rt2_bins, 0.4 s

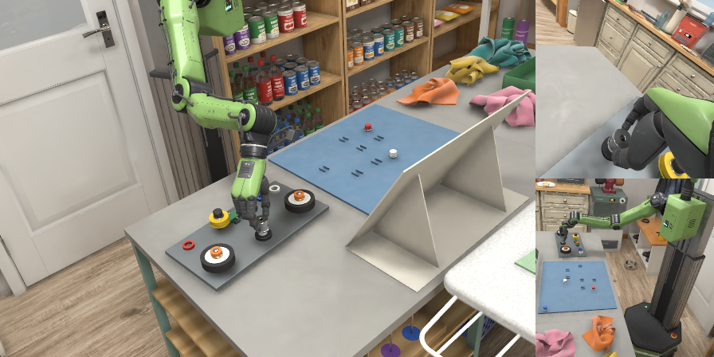R 545 -585 64, 10 0 -99, 8 -100 1, 20, tips 15 22 124, 16 70 125, 6 44 74, -10 40 66. Base. Camera 1098 -1326 760, -48 69 -54, 85 51 -12

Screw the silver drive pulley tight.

0 129 129 128 122 153 170 196 128 126 128 127 130 128 128 128 128 128 128 128 128 128 128
